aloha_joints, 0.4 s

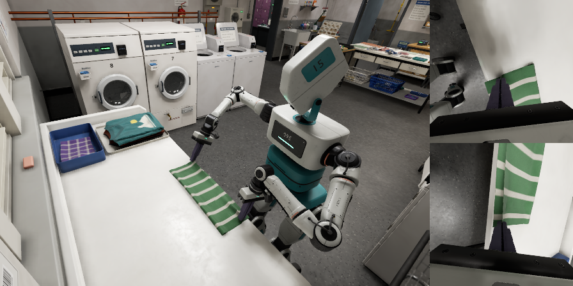R joints 110 92 -127 122 -110 44 -62, 452 -378 875, 52 16 -84, 84 9 54, 2. L joints 64 32 -74 123 -123 100 172, 410 94 876, 27 -1 -96, 96 0 27, 3. Torso joints 354. Base. Camera 867 590 1731, -41 -71 -57, -88 46 6
[1.125, 0.559, -1.294, 2.138, -2.150, 1.749, 3.008, 0.02, 1.914, 1.611, -2.210, 2.121, -1.921, 0.769, -1.081, 0.01, 0.354, 0.000, 0.000, 0.000]

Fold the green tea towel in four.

[1.073, 0.549, -1.268, 2.160, -2.189, 1.779, 3.010, 0.02, 1.837, 1.652, -2.165, 2.144, -1.957, 0.725, -1.080, 0.00, 0.354, 0.000, 0.000, 0.000]
